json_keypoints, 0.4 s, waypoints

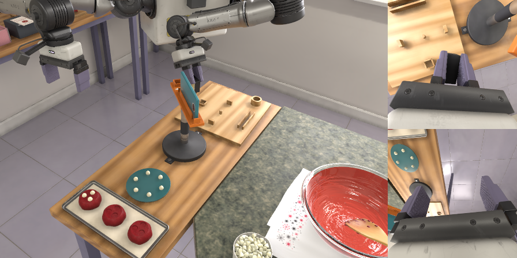R 362 -486 258, 10 -1 -100, -78 -62 -7, 94. L 310 -94 147, 55 7 -83, 13 -99 0, 21. Camera 1171 -523 724, -69 35 -63, 42 91 4
{"right": {"points": [350.8, -484.2, 377.7, 407.2, -450.6, 262.2, 317.7, -520.8, 254.3]}, "left": {"points": [244.2, -102.0, 246.8, 312.9, -114.0, 147.0, 307.7, -73.4, 147.0]}}

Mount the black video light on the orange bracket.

{"right": {"points": [350.6, -484.3, 377.8, 407.1, -450.9, 262.3, 317.5, -520.9, 254.5]}, "left": {"points": [265.5, -120.6, 363.6, 332.4, -132.9, 264.2, 333.1, -112.5, 264.2]}}
